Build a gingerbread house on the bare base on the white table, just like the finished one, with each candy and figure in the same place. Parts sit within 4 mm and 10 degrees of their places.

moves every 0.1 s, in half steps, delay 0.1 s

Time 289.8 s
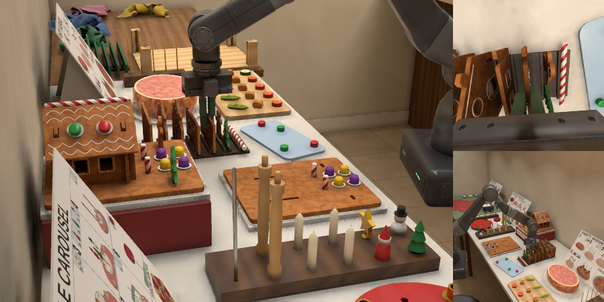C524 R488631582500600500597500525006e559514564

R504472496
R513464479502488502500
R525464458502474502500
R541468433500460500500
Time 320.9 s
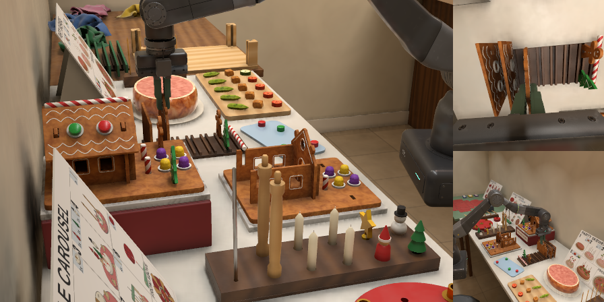C524 R464615573500600501597500525006e550525559

R559450434
R565454426
R567460424
R567462424
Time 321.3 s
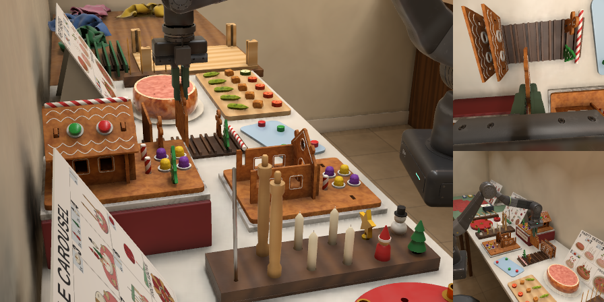C524 R479604555499600501597500525006e565509551

R567464424
R567466422
R569468423
R569470423
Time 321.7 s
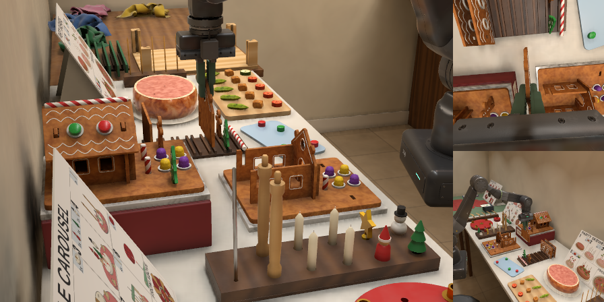C524 R493596538499600501597500525006e578500545

R569474423
R567480422
R565486428
R550498445
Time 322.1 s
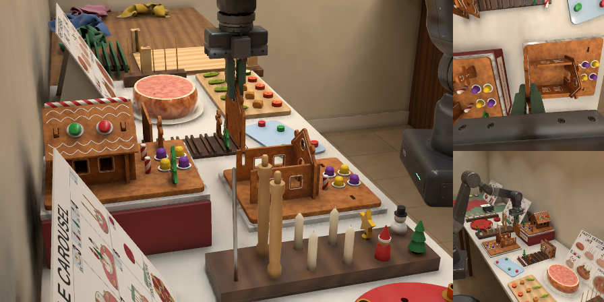C524 R507592520499600501597500525006e590495540

R533510464
R517508483
hold
hold
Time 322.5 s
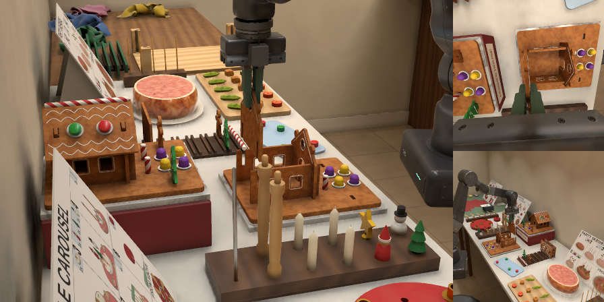C524 R512594515500600501597500525006e592494539

hold
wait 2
R502498504
hold
hold
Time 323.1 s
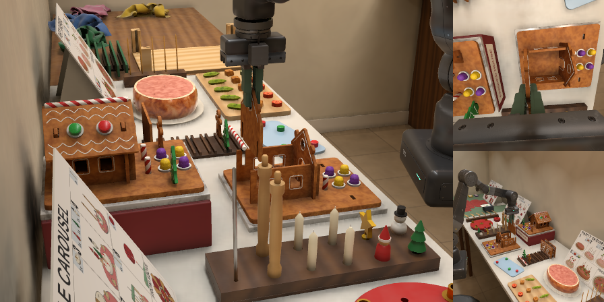C524 R512594515500600501597500525006e592494539

R502498502
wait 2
R502516502
R502534502
R502536500
